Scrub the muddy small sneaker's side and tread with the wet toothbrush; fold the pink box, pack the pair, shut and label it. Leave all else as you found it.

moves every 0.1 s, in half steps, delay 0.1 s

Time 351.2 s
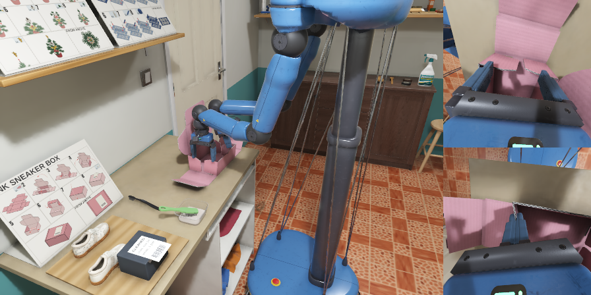C527 R503686613527596500488503401002e566624605 L472681574501600499410502543094e530624521

hold
hold
hold
R501502502500500500500
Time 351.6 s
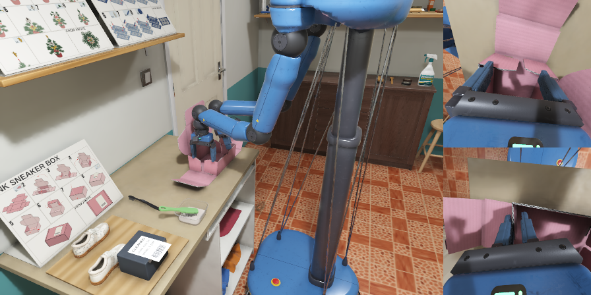C527 R503687613527596500488503401026e566624605 L472681574502600499410502543094e530624521

hold
R499494503500500500504
R496482506 L502508499500498500500
R492468508496500502500 L502508499500498500496
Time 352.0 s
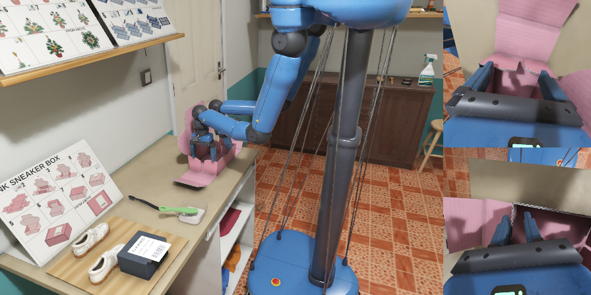C527 R503686613527596500488503401030e567624605 L472681574502600499410502543094e530624521

R490456508489500505500
R491448521494522518492 L500510500501500502492
R494442542510560535500
R498452542517562534500
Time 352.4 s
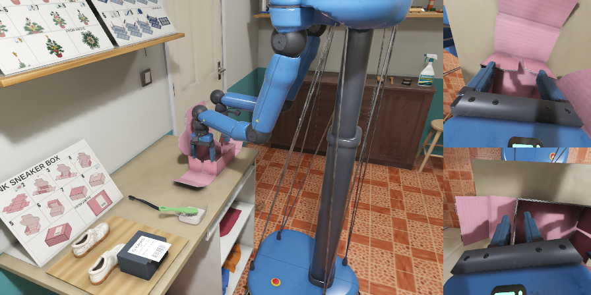C527 R501675617516599495475499403030e569624606 L471682574501600499409501542086e530624521

R500478522510532518500
hold
hold
hold
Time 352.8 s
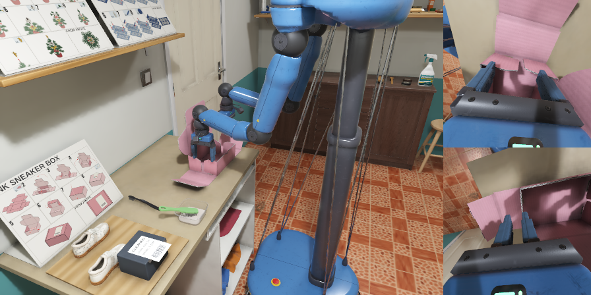C527 R502671622503600499454500411022e576626606 L472682574501600499409501542086e530624521

hold
hold
R503504529493500503500 L499510498500500500495
R509508562483500507500
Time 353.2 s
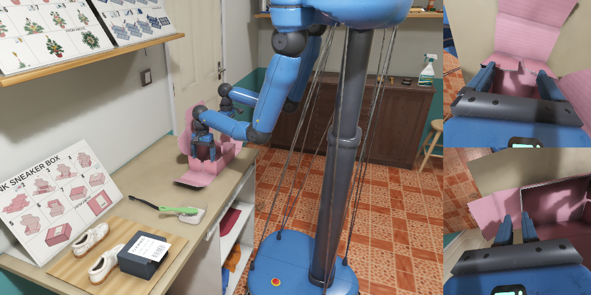C527 R502671622503600498455499411022e576626606 L471682574501600499409501542086e531624521

R515514587479500511500
R517520601476500515490
R526530604473500518500
R535538598473500518478
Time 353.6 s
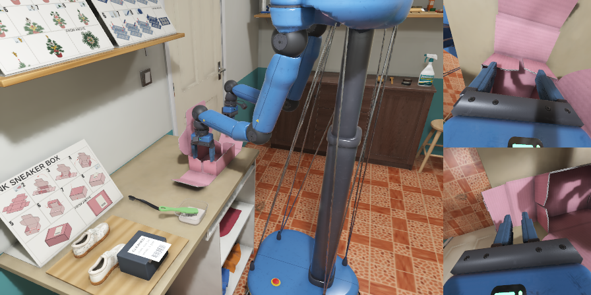C527 R505675642493598480456479413022e577626612 L471682574501600499409501542081e530624521

R539546592470502517500
R539552583470504517500
R524568546472502516500
R504582509472500516500
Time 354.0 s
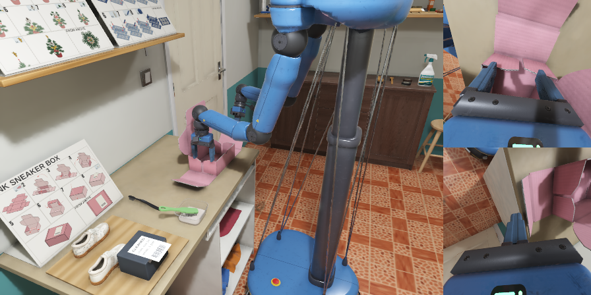C527 R514686661479588458459453422000e576624623 L471682574501600499409501542081e530624521

R489568483472500516500
R482540467471500514500
R478520457473502513500
R476510454475502513500
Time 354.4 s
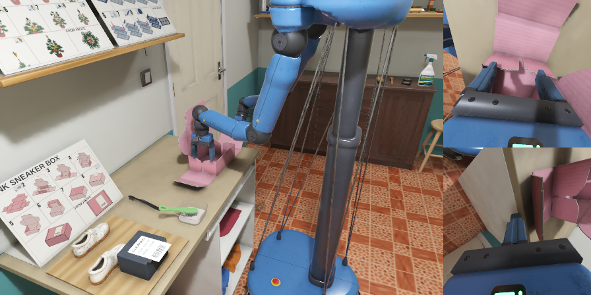C527 R511698657470573439466432435000e572619634 L471682574501600499409501542081e530624521

R476506454482500510500
R477502455489500505500
R481484465
R488464477502500499500
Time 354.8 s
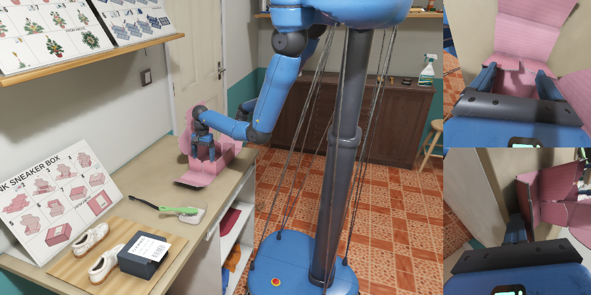C527 R506699647465563431470423444000e568618636 L471682574501600499409501542081e530624521

R489450479506500498500
R487444473506500498500
R483448466506500498500
R479454461503500497500
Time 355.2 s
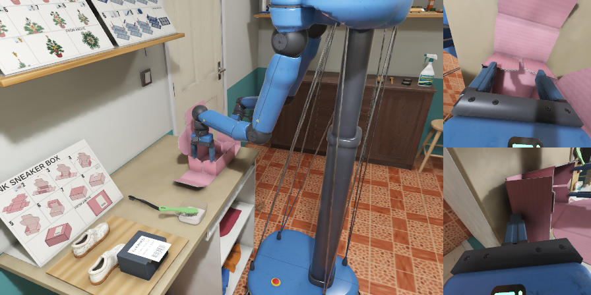C527 R504688642466567434469426440000e574623625 L471682574501600499409501542081e530624521

R486470471501500497500
hold
hold
hold
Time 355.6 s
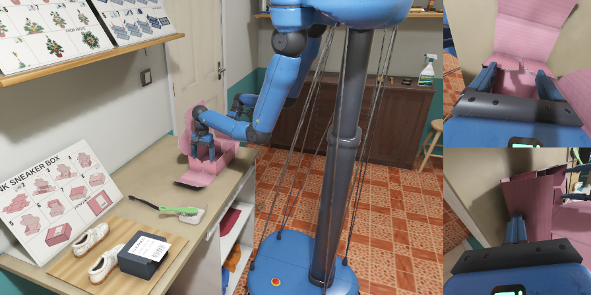C527 R501682637467569435468427439000e576624620 L471682574501600499409501542081e530624521

R489494485500500500520
R482488467500500500535
R478492457
R474498454498500501534
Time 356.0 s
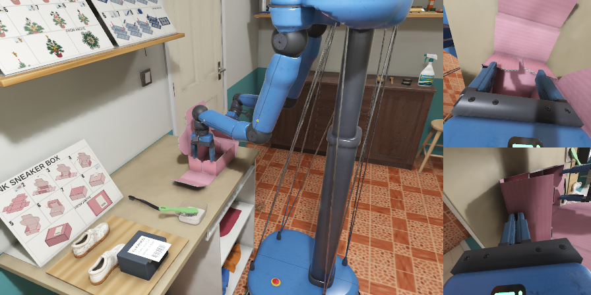C527 R499681632467569435468427439013e577625619 L471682574501600499409501542081e530624521

R475504452
R476516447
R477520451500500500500
R479520461502500499500
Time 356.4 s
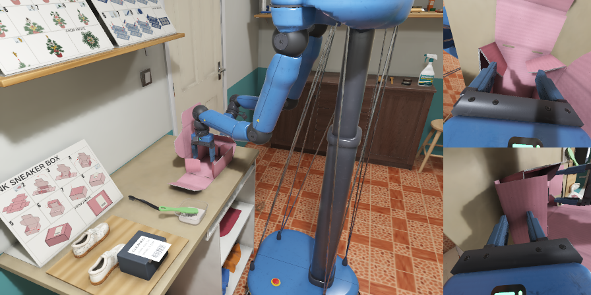C527 R494681623467568435468427439040e577625616 L472682574501600499409501542082e530624521

R486516478515500500500
R491510495530502500500
R496506502539502499500
R496506502539504501500
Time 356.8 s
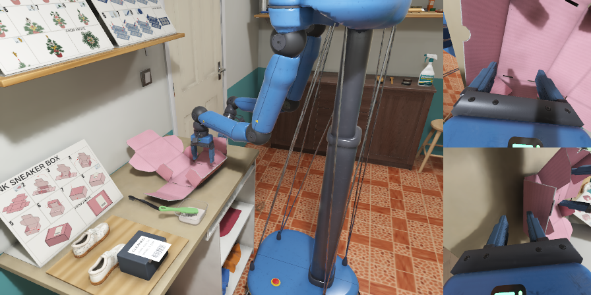C527 R491684619468578447467438429040e579626612 L471683574501600499409501542081e531625521

R496508500539506501500
R494510500539506499500
R492510501539506499500
R492512501539508499500
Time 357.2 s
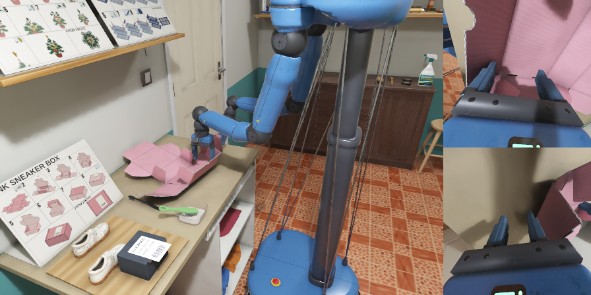C527 R490686619466591474464462415040e584627607 L471683574501600499409501542081e531625521

R492510501537508500500
R494510502537510500500
R494510502537512500500
R493512503535510501500
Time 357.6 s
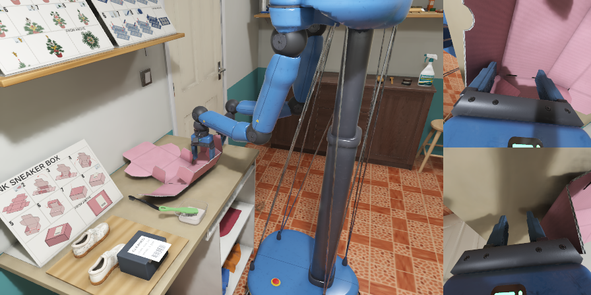C527 R488688620467594504457488410040e587628604 L471683574501600499409501542081e531625521

R494520502522506500500
R498530501506502500497
R500536500500500500497
R503534501500500500488
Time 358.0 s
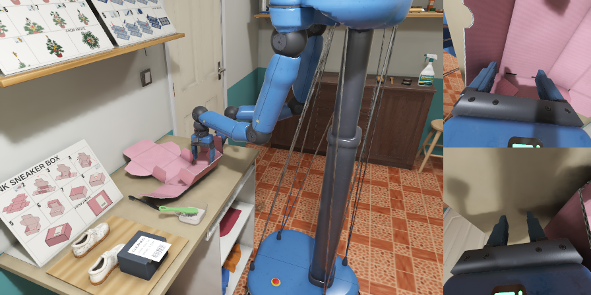C527 R487693620467593517454500411040e586628603 L471683574501600499409501542081e531625521

R504520505
R505506507500500500483
R506500508
R506498510500500500495
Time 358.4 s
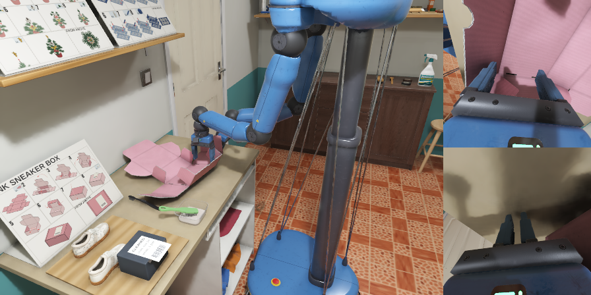C527 R488697621467593517454500411018e586628603 L471683574501600499409501542081e531625521

R506500508
R503500507500500500495
hold
R501500502500500500495
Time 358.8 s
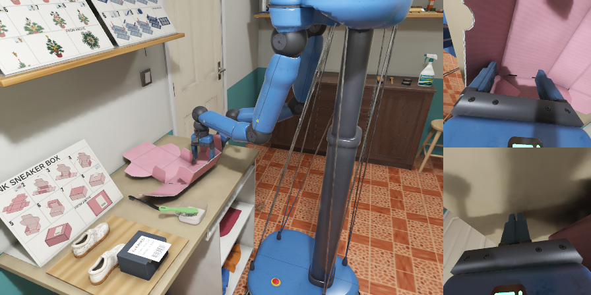C527 R489697623467593517454500411005e586628603 L471683574501600499409501542081e531625521

hold
hold
hold
R503478507 L492518497508504499500
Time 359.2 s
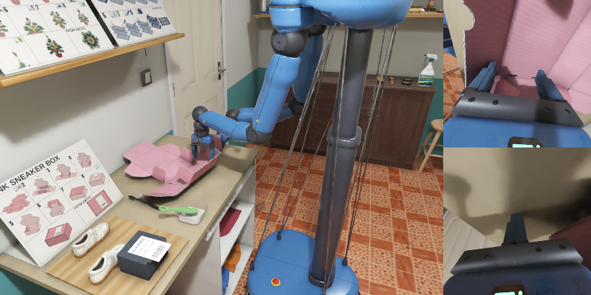C527 R489697623467593517454500411000e586628603 L471683574501600499409501542081e531625521

R507456517 L484536492516510496500
R509440520 L477548488509512496500
R509430520498502501500 L475552487502512499500
R504424520496502502500 L477550488500512500500
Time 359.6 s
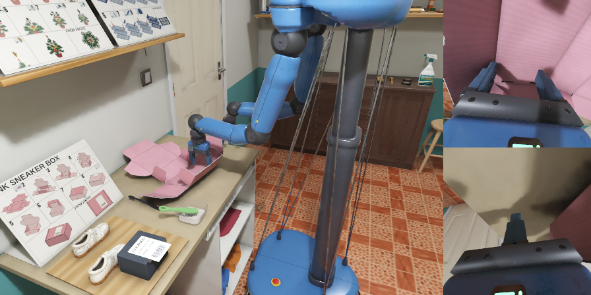C527 R491687627467593517454500411000e588628603 L467691572504600506413500549081e529624520

R499422518496502502510 L481544491501510502500
R488422514494502502507 L487534495
R475428508493500499515 L493522494
R455448506491498489500 L497512497
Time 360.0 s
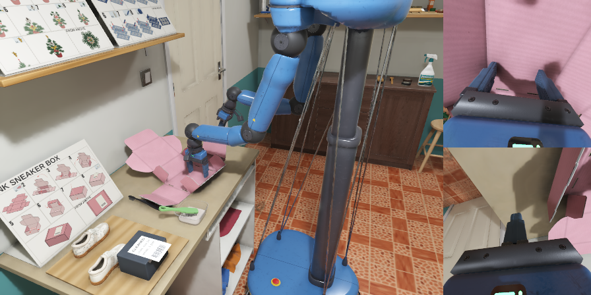C527 R489669630466593514453496412000e587628604 L464701570504600506416500554081e525623522

R437470505489496479527 L499506503
R430490503486496471500 L506506508
R434502502486496467534 L513506516502498499500
R446504501485496465500 L522506526502496499500
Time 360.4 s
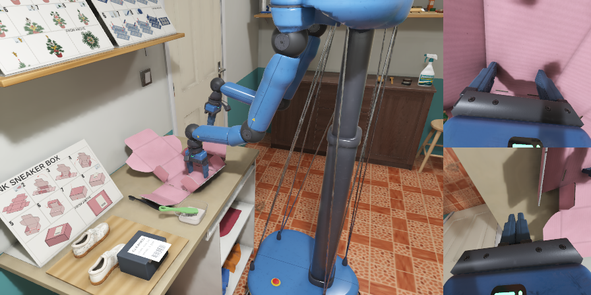C527 R476664631482598504454495411013e566623609 L464701571503600505416500554081e525623522

R459502500486496467518 L529506533
R472500501489496470500 L536506539500496500500
R482500499490498472500 L538506543502494499500
R488500498492498475500 L541506546502494499500
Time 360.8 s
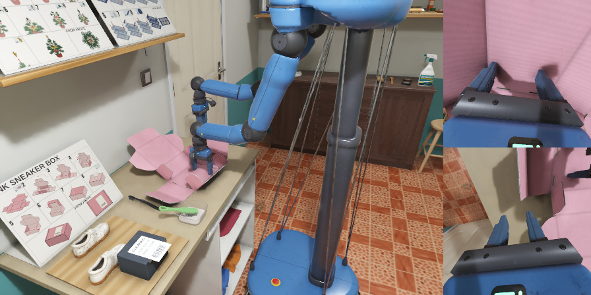C527 R468665631507600494456498410038e543611615 L470701578503600505414500551081e526623524

R494498500494500481500 L542506548502496499500
R498498501498500490500 L542506548502496499500
L542506548502494499500
R500500500 L539506546502494499500
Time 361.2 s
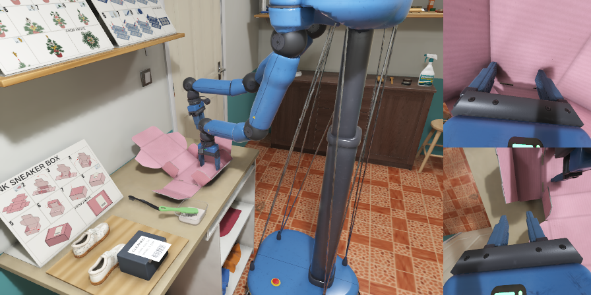C527 R467665631519598491457500410038e533602617 L479701588503600505412500548081e529623527

L538506543502494499500
L532506541
L526506537504496498500
L524506527
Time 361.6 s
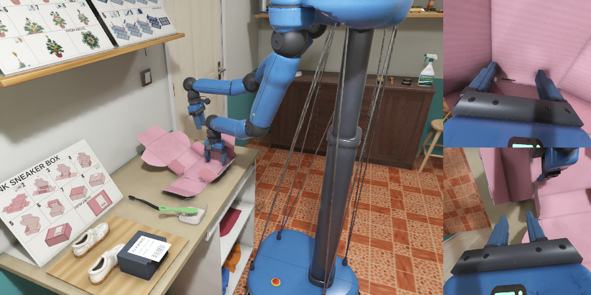C527 R467664631519598491457500410038e533602617 L486701597503600505411500545081e530622531

L517506521502498499500
L512506512
hold
hold
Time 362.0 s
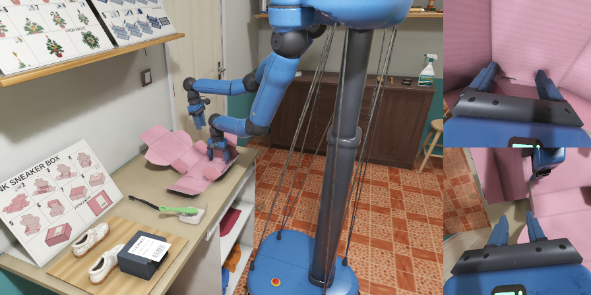C527 R467665631519598491457500410038e533602617 L489701601503600506410500544081e530621534

hold
R496504495 L497498497
R493508488499500503500 L490492491500498500500
R490512482500498504500 L477490477
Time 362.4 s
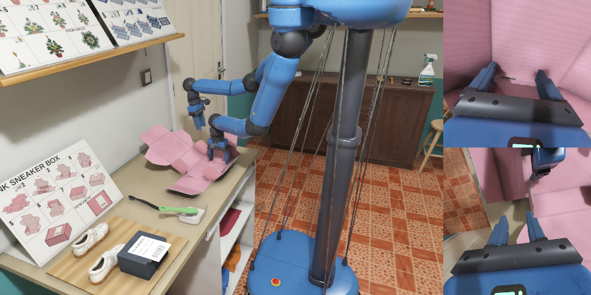C527 R466665630519598491456500410038e533602617 L489701600503600506410500543081e530621533

R491514478500498504500 L468492459
R489514474500498504500 L462496445
R489514474500498504500 L458498435
R487514475500498504500 L461500434
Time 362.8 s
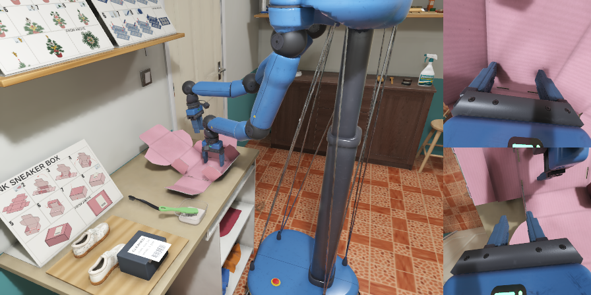C527 R464668625516598491458498409038e532602615 L481699591503600506410500543081e530623529

R488518477500500504500 L469500441
R496536484499500503500 L478500457
R505552491500500500494 L487498475
R509554496500500500500 L495498489500500500500
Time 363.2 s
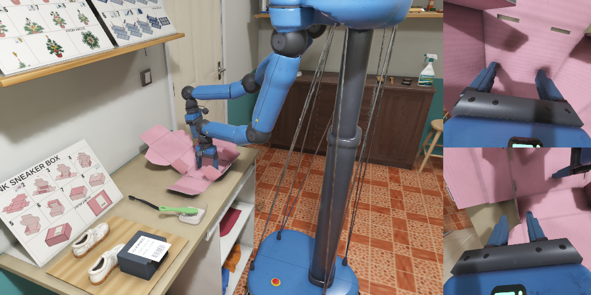C527 R462675621514599491458497409038e531602613 L475699579503600506410500543081e531624522

R507546497501500502488
R506534498
R504522498
R502510499
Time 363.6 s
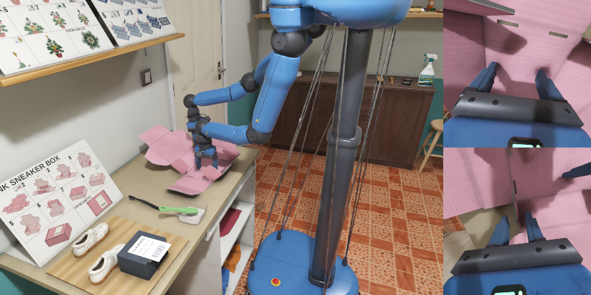C527 R463684620513599491458498409028e530601613 L475699578503600506410500543081e531624522

hold
hold
R500500500500500500474
L500500500
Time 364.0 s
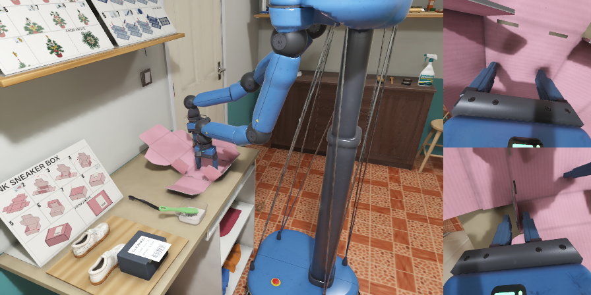C527 R463685620513599491458498409020e530600613 L475699578503600506410500543081e531624522

hold
hold
hold
hold
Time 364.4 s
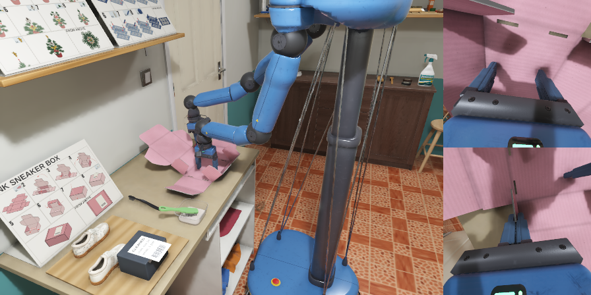C527 R463685620513599491458498409006e530600613 L475699578503600506410500543081e531624522

R500498500498500501510
R500498500498500501508
hold
hold
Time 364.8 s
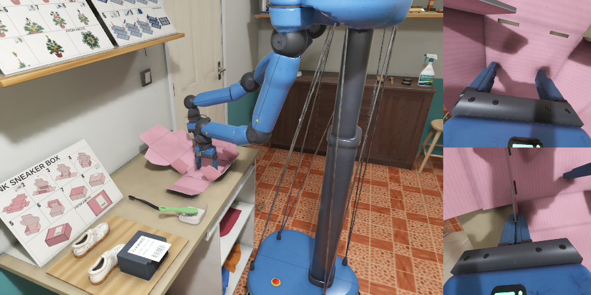C527 R463685620513599491459497409006e530600613 L475699578503600506410500543081e531624522

hold
hold
R502496499502500499500
R501488497504502498500
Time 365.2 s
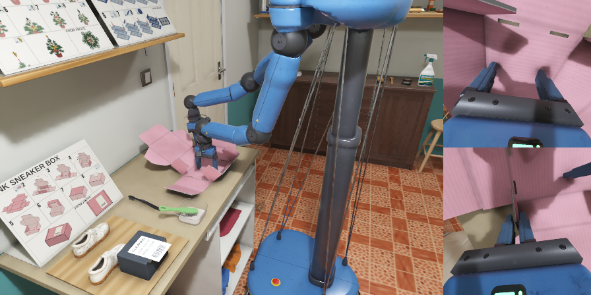C527 R463685620513599491458497409014e530600613 L475699578503600506410500543081e531624522

R501488497501502497486
hold
R500498500
hold
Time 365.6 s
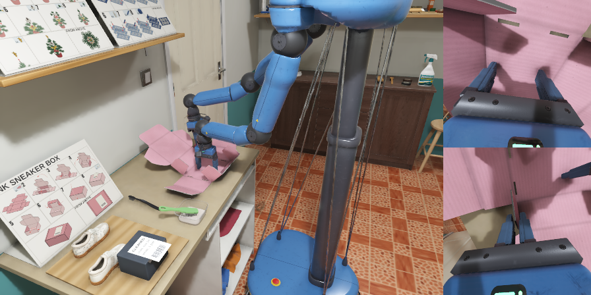C527 R463683620514599491458498409014e530601613 L475699578503600506410500543081e531624522

hold
hold
hold
hold
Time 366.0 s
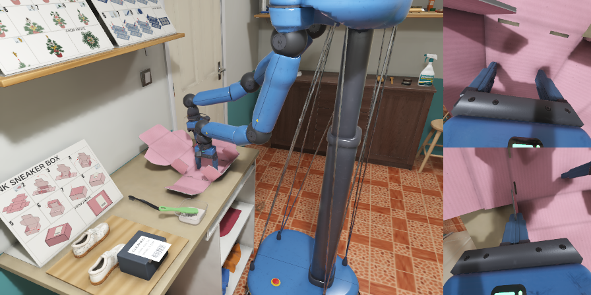C527 R463683620514599491458498409002e530600613 L475699578503600506410500543081e531624522

L500482500
L500462500499502498500
R502500499503502501500 L502446499
R504498500503502503500 L501438497498502496503
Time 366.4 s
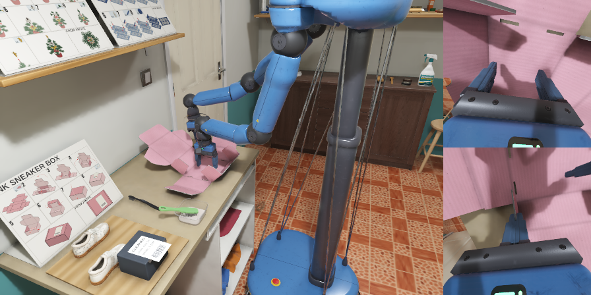C527 R463683620514599492457498410002e530600613 L475694578504600506410501544081e531624521

R510498504506500504500 L501434491496502495500
R514500507509500505500 L497434484495500493509
R520500507512502508500 L497440473494496492500
R527498508515506511500 L495446463494494490505
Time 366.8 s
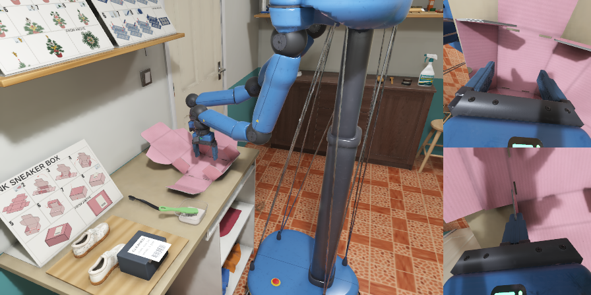C527 R465683621510599497456501410002e535606611 L474679576508600503410505544090e531624521

R533498506521508515500 L496460465494494492500
R534498503528510521500 L497472473495496493500
R535500496535516527500 L498486486
R537502489540522533500
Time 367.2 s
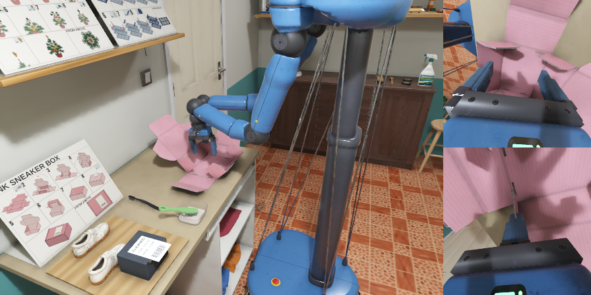C527 R472682622496599514448510415002e551617607 L474671569513599500409512540094e529624520

R535506485538520538500
R533508486531514543500
R531512487526508546500
R528514488523504545500
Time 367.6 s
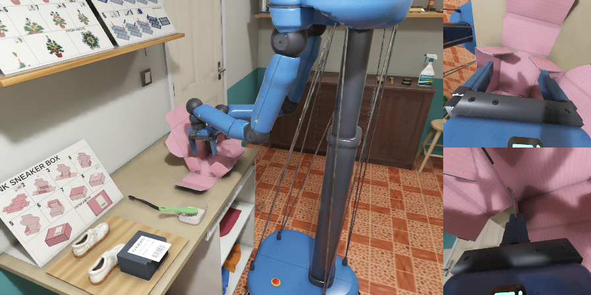C527 R480683619471587540433512427002e574626601 L474671569513599500409512540094e528624521

R524514490519500540500
R518512492516498532500
R508506494510498518500
R501502497
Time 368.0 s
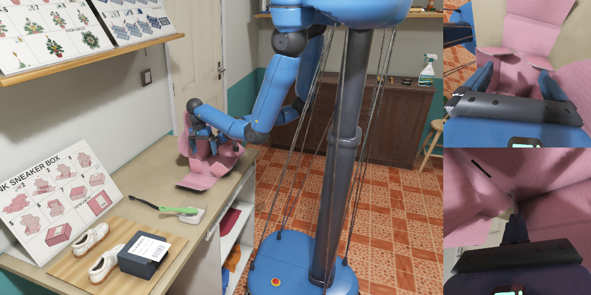C527 R485686617450570551431503428002e590628601 L474671569513599500409512540094e528624521

hold
hold
L495510498498502496500
L492522497497506493500
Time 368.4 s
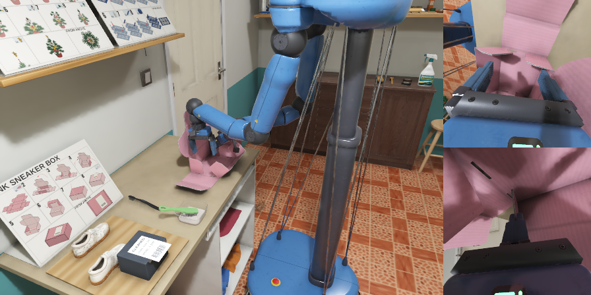C527 R484686616449570551431502428002e591628601 L473672569514599500409513540094e528624521

L496526500497504493500
L498526501497500493500
L500520500498500494500
L502514499
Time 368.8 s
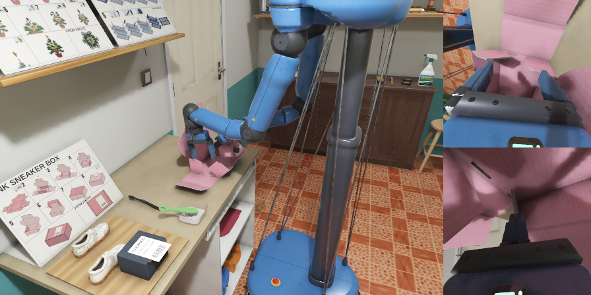C527 R485686616449570551431502428002e591628601 L472677568520598497411519542094e525623522

L504512498
L504508498
hold
hold
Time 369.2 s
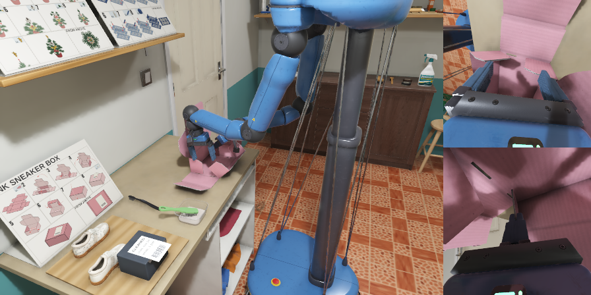C527 R485686616449569551431502428002e591628601 L472679568519598497411519542094e525623522

hold
R500500500500500500520
hold
hold
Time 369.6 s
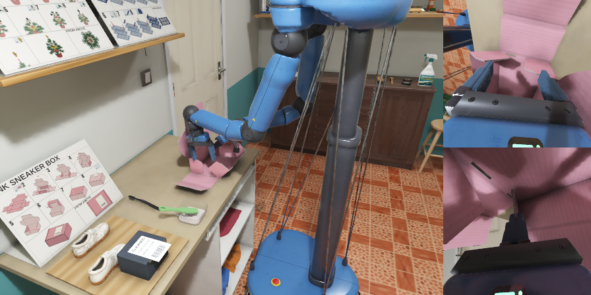C527 R485686616449569551431502428002e591628601 L473679568519598497411518542094e525623522

hold
hold
hold
R502498499500500500508
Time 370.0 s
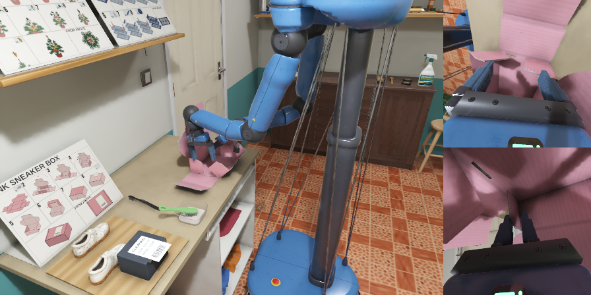C527 R485686616449569551431502428022e591628601 L473679568519598497411518542094e525623522

R506494498 L504506498
R510486494500500500504
R517472489 L506506498
R527466482495492498500
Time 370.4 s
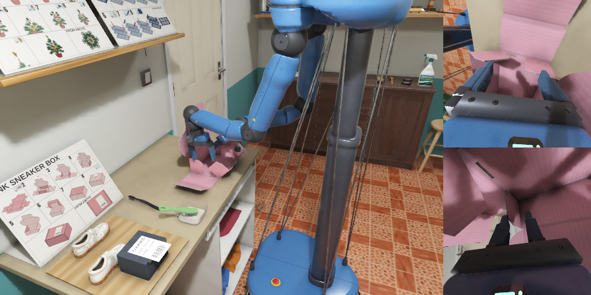C527 R487684615449569551431502428034e593628602 L473679568519598497411518542094e526623522

R543468478487480495500
R554476484484472494504
R559488497484472492500
R553498508485478491500
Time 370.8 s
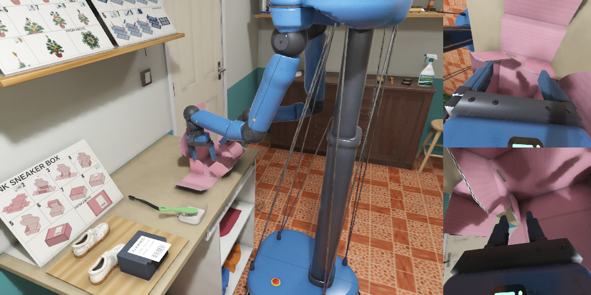C527 R497677611445576535444498417038e606628604 L473679568519598497411518542094e526623522

R538504512491486493500
R522506510494492496500
R509504505
R501502502500500500503
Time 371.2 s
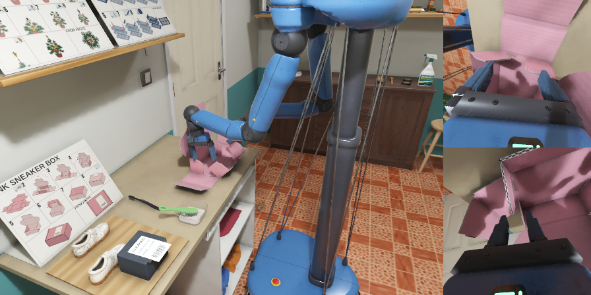C527 R505678613445580524452494413038e616626603 L473679568519598497411518542094e526623522

hold
hold
hold
hold
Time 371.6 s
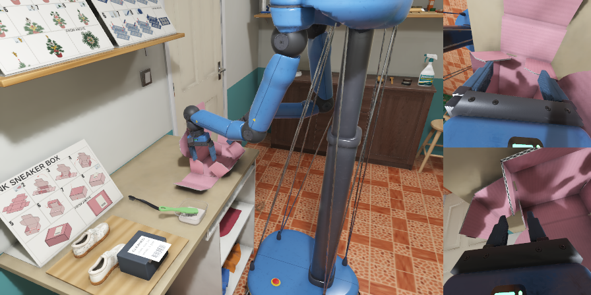C527 R505678613445580525452494413041e616626603 L473679568519598497411518542094e526623522

hold
hold
R518512492496504502500
R539524484493508503493
